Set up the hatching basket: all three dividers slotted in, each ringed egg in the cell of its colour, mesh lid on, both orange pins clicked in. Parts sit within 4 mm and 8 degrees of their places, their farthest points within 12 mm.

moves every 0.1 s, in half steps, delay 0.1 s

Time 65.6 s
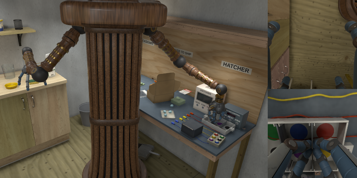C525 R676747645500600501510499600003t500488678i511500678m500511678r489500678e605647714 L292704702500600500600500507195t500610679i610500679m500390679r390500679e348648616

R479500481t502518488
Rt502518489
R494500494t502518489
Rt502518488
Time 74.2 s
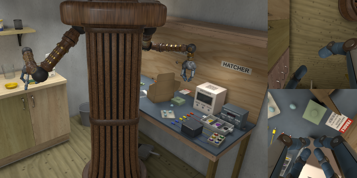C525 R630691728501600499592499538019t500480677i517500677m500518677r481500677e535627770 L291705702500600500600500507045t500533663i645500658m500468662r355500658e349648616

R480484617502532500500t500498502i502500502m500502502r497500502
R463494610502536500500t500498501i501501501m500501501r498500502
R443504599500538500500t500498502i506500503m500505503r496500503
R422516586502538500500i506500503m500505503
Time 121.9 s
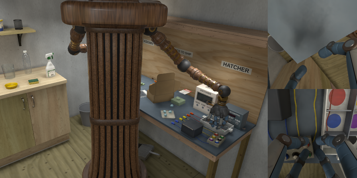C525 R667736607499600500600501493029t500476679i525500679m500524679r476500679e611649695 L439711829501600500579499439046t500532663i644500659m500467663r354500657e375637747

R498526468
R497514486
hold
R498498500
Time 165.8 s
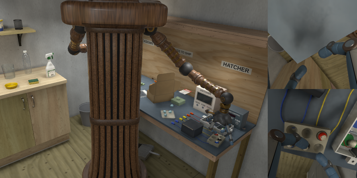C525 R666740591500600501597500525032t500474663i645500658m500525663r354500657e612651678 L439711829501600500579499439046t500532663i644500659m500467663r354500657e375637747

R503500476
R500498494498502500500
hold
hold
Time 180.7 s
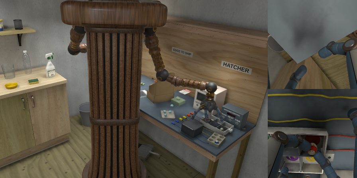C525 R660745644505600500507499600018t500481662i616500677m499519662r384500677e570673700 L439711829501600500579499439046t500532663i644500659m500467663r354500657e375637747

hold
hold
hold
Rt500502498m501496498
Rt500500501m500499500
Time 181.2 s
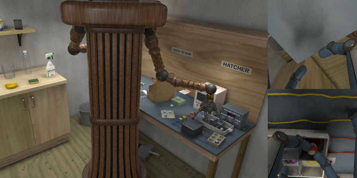C525 R660747643505600500507499600018t500482662i616500677m499519662r384500677e569674699 L439711829501600500579499439046t500532663i644500659m500467663r354500657e375637747

Rt500499500m500501500
Rt500498500m500502500
Rt500497500m500502500
Rt500498500m500502500
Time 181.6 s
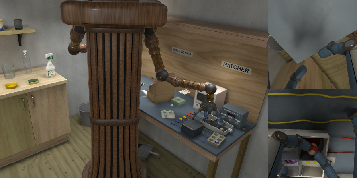C525 R660747644505600500507499600020t500480662i616500677m500520662r384500677e569674699 L439711829501600500579499439046t500532663i644500659m500467663r354500657e375637747

hold
hold
Rt500498501
hold
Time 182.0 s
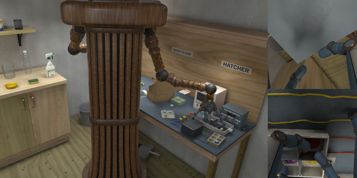C525 R660747644505600500507499600022t500479662i616500677m500521662r384500677e569674699 L439711829501600500579499439046t500532663i644500659m500467663r354500657e375637747

Rm500501500
hold
hold
hold
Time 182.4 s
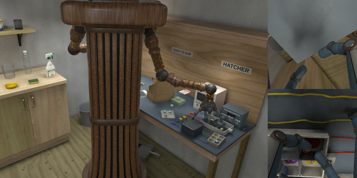C525 R660747644505600500507499600023t500479662i616500677m500522662r384500677e569674700 L439711829501600500579499439046t500532663i644500659m500467663r354500657e375637747

hold
hold
R500472494t500496501m500503500e510494509
R503444484500500502500t500493501i514500493m500505501r487500493e523488511
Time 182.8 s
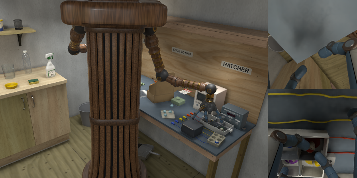C525 R660747643505600500507499600024t500478663i616500677m500522662r384500677e569674700 L439711829501600500579499439046t500532663i644500659m500467663r354500657e375637747

R510436459t500496500i520500489m500503501r483500491e546482500
R516442429500500504500t500499500i523500486r479500487e570474489
R521452407i515500489r483500488e598456491
R523462397500500502500t500501500i510500492r487500491e601450483
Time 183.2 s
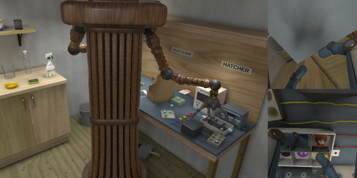C525 R663734633503600500507499600033t500473663i638500665m500526663r365500666e579670699 L439711830501600500579499439046t500532663i644500659m500467663r354500657e375637747

R516474389i505500496r493500495e582460458
R508486381498500502500i503500497r496500497e563472435
R496504378498502502500i504500496e546478426
R486520379498504500500i503500497e534482424
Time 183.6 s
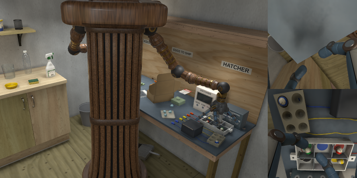C525 R666729608501600501507499600032t500474663i643500660m500526663r355500658e599661690 L439711829501600500579499439046t500532663i644500659m500467663r354500657e375637747

R478536385498506500500e524486427
R477544397498508500500e516490429
R478542415498510500500e509492439
R483536437498510498500e504492454
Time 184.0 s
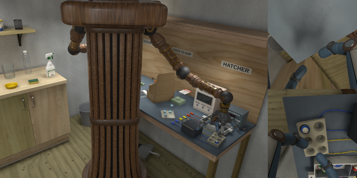C525 R662737584499600501512499599032t500474663i646500658m500526663r354500658e606656672 L439711829501600500579499439046t500532663i644500659m500467663r354500657e375637747

R488522465
hold
R498502498
hold
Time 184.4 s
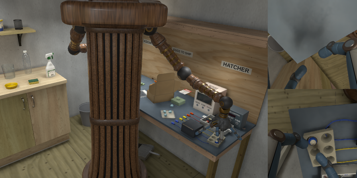C525 R660741578500600501515499599032t500474663i646500658m500526663r354500658e607655665 L439711829501600500579499439046t500532663i644500659m500467663r354500657e375637747

hold
hold
hold
hold
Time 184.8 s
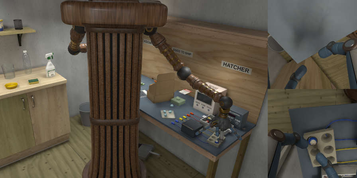C525 R660741578500600500515500599032t500474663i646500658m500526663r354500658e607655665 L439711829501600500579499439046t500532663i644500659m500467663r354500657e375637747

hold
hold
hold
R498512498
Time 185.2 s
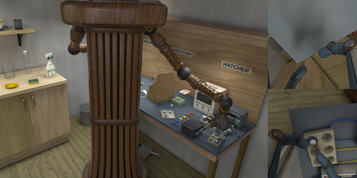C525 R660741578500600500515500599032t500474663i646500658m500526663r354500658e607655665 L439711829501600500579499439046t500532663i644500659m500467663r354500657e375637747

R498526498
R498532498
R500530498
R500526500
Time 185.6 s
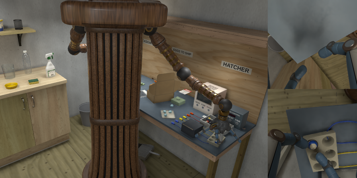C525 R660747578500600500515500599032t500474663i646500658m500526663r354500658e606656664 L439711829501600500579499439046t500532663i644500659m500467663r354500657e375637747

R498522498
R498512498
hold
hold
Rt500505500m500495500
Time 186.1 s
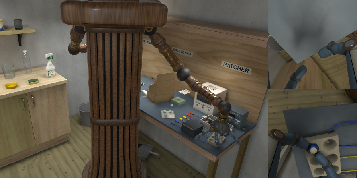C525 R660750578500600500515500599031t500474663i646500658m500525663r354500658e605656662 L439711829501600500579499439046t500532663i644500659m500467663r354500657e375637747

hold
Rt500505500m500495500
Rt500504500m500495500
Rt500504501
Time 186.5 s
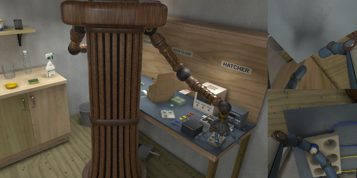C525 R660750578500600500515500599021t500480662i646500658m500520662r354500658e605656662 L439711829501600500579499439046t500532663i644500659m500467663r354500657e375637747

Rt500499500m501500500
Rt500501498i498500502m500497497r501500501
Rt500503497i493500506m500494496r505500504
Rt500505497i492500506m500493496r508500507
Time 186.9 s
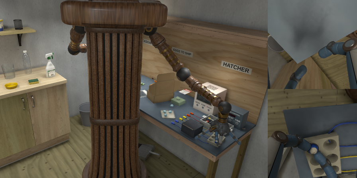C525 R660750578500600500515500599019t500480662i645500658m500519662r354500658e605656662 L439711829501600500579499439046t500532663i644500659m500467663r354500657e375637747

Ri492500506r508500506
Ri492500506r508500506
Ri492500505r508500506
Ri492500505r508500505
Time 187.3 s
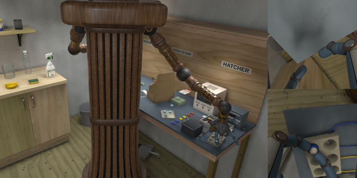C525 R660750578500600500515500599019t500481662i634500667m500519662r365500666e605656662 L439711829501600500579499439046t500532663i644500659m500467663r354500657e375637747

Ri492500505r508500505
Ri492500505r508500505
R498490500i491500505r508500505
R498468500i491500504
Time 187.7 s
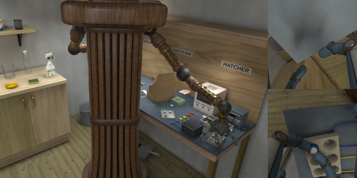C525 R660750578500600500515500599019t500481662i624500673m500519662r374500673e605656662 L439711829501600500579499439046t500532663i644500659m500467663r354500657e375637747

R500448504t500505497i493500504e511496521
R503436512e511494529
R510438536e506498542
R517446563e499502558
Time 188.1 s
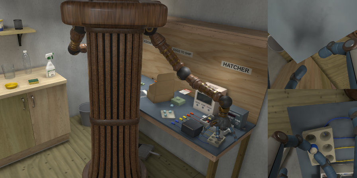C525 R661739581501600500515500599019t500481663i617500677m500519662r379500675e606656667 L439711829501600500579499439046t500532663i644500659m500467663r354500657e375637747

R524458585500502502500e491508569
R527470601e486508573
R525486609e480510573
R523500609e473510569
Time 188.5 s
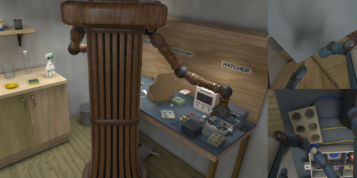C525 R666731600501600499516501599019t500481663i616500677m500519662r379500675e604658681 L439711830500600500579499439046t500532663i644500659m500467663r354500657e375637747

R517514605502496500500e469512562
R515526597502494500500e467514554
R508534582500492502500e468514540
R505532564502490500500e473512527
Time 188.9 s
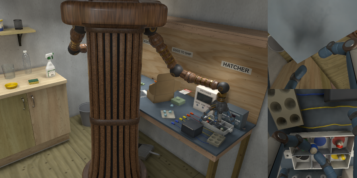C525 R670735623500600499514501599019t500481663i616500677m500519662r379500675e597661695 L439711829501600500579499439046t500532663i644500659m500467663r354500657e375637747

R504522540502492500500
R499510514
hold
hold
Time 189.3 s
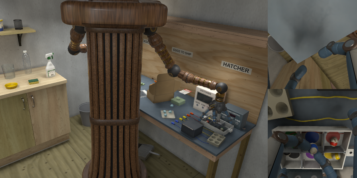C525 R671739630500600499509501600019t500481663i616500677m500519662r379500675e593662699 L439711829501600500579499439046t500532663i644500659m500467663r354500657e375637747

hold
hold
R498518498
R498536498
R498540498
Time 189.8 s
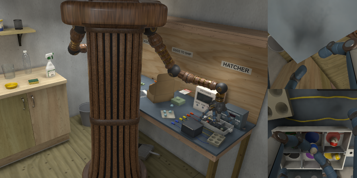C525 R671740630500600499509501600019t500481663i616500677m500519662r379500675e593663698 L439711829501600500579499439046t500532663i644500659m500467663r354500657e375637747

R500530498
R500516498
R498504498
hold
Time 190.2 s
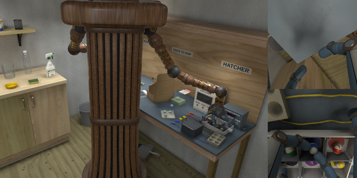C525 R671747630500600499509501600019t500481663i616500677m500519662r379500675e592663697 L439711829501600500579499439046t500532663i644500659m500467663r354500657e375637747

hold
Rt500504497m500495496
Rt500501499m500498499
Rt500499500m500501500
Rt500498500
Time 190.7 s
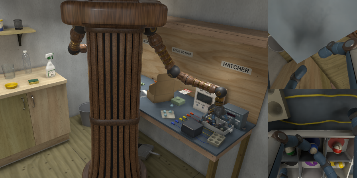C525 R671747630500600499509501600019t500481663i616500677m499519662r379500675e592664697 L439711829501600500579499439046t500532663i644500659m500467663r354500657e375637747

Rt500497500m500503500
Rt500498500m500502500
hold
Rt500499501
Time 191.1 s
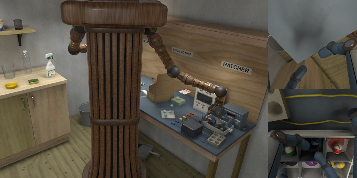C525 R671747630500600499509501600023t500479662i616500677m499521662r379500675e592664697 L439711829501600500579499439046t500532663i644500659m500467663r354500657e375637747

hold
Rt500498501
hold
Rt500498501
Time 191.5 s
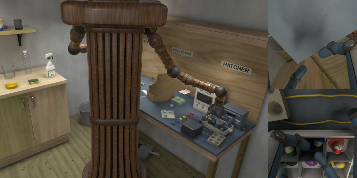C525 R671747630500600499509501600023t500479662i616500677m499521662r379500675e592664697 L439711829501600500579499439046t500532663i644500659m500467663r354500657e375637747

hold
hold
hold
R496470502502504502500t500496501m500503500
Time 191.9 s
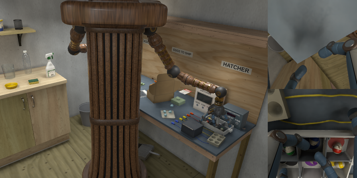C525 R671747630500600499509501600024t500478662i616500677m499521662r379500676e592664697 L439711829501600500579499439046t500532663i644500659m500467663r354500657e375637747

R490438508502510504500t500495501e509488526
R478420531502526506500t500498500i512500493r490500494e502484548
R463414552502544506500i520500488r483500489e491484565
R453414568502554506500t500501500i521500487r482500487e482484577
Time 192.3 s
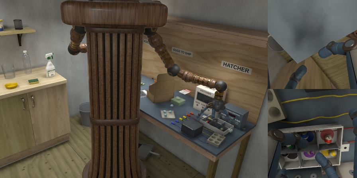C525 R667734635497600500523500597030t500474663i622500674m499524662r374500673e592662702 L439711829500600500579500439046t500532663i644500659m500467663r354500657e375637747

R450418577502558506500i516500489r488500491e482478583
R450424583504556506500i511500491r490500492e480472585
R450428587504552506500i507500494e476468587
R450432591504546506500i505500496r496500496e472464587
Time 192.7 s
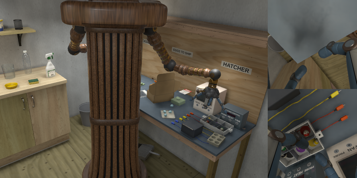C525 R657717652497600503561500579030t500475663i642500661m499524662r357500660e587658720 L439711830501600500579499439046t500532663i644500659m500467663r354500657e375637747

R455436596504540506500e468460588
R459442600504532506500e462460584
R461448604504524506500r499500499e456460580
R465452608504516504500e448460577
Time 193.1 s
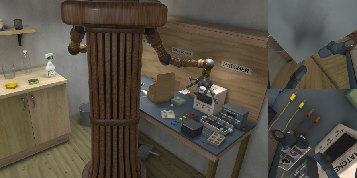C525 R647704673496600506581499559030t500475663i646500657m499524662r355500658e579650738 L439711829500600500579499439046t500532663i644500659m500467663r354500657e375637747

R468454612504512504500e442458573
R470458614e439458569
R472462616504502504500e435458563
R472466618e433460555
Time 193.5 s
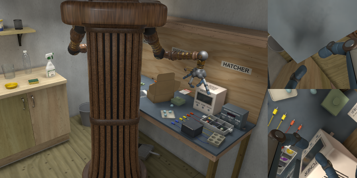C525 R641695698495600508585500553030t500475663i646500658m499524662r354500657e566642754 L439711829500600500579499439046t500532663i644500659m500467663r354500657e375637747

R472466618502498504500e432460549
R474470615504496504500e434460545
R474472613504494502500e436460539
R472476614504492502500e434464533
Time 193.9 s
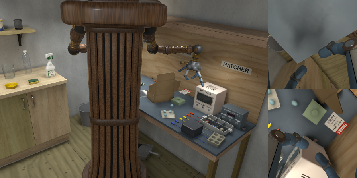C525 R635689724493599510584500554030t500475663i646500658m499524662r354500657e551634765 L439711830500600500579499439046t500532663i644500659m500467663r354500657e375637747

R468480616504490502500e431468529
R464484616504486502500e431470523
R458492612502484502500e431468521
R449500609502480502500e431446527
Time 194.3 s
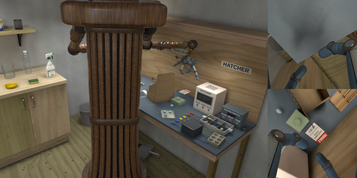C525 R627685750491599511579500561030t500475663i646500658m499524662r354500657e537627771 L439711829500600500579499439046t500532663i644500659m500467663r354500657e375637747

R441508605504476502500e431430531
R435514599504472502500e429438524
R426524592502470502500e428472504
R420532588502466502500e427500490
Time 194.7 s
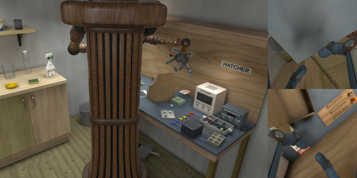C525 R614688773488599511566500575030t500475663i646500658m499524662r354500657e522614776 L439711830501600500579499439046t500532663i644500659m500467663r354500657e375637747

R418538582502462502500e431514481
R418540576502460502500e437516479
R418542572502460502500
R415548570502458502500
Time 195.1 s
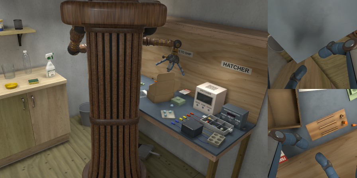C525 R596697791484598507542501591030t500475663i646500658m499524662r354500657e507616773 L439711829501600500579499439046t500532663i644500659m500467663r354500657e375637747

R415550570502456502500
R417550570502454504500e469518480
R417552570502452504500e479516483
R420554574502450502500e487520483
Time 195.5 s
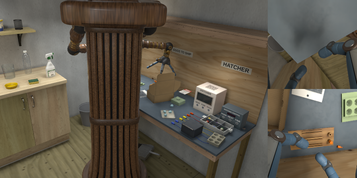C525 R578708806480598501509501600030t500475663i646500658m499524662r354500657e497621767 L439711829501600500579499439046t500532663i644500659m500467663r354500657e375637747

R420554576502448502500e497522486
R424554576502448502500e511530487
R428558576502448504500e526532491
R433560569500450504500e538524500
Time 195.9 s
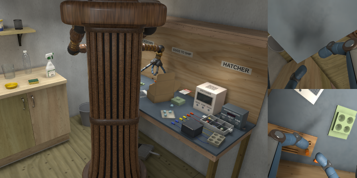C525 R560721823480598493469501595030t500475663i646500658m499524662r354500657e495626763 L439711829501600500579499439046t500532663i644500659m500467663r354500657e375637746

R441562563500454504500e550516507
R458558546502466502500e551512509
R477550527502480502500
R493528510502492502500
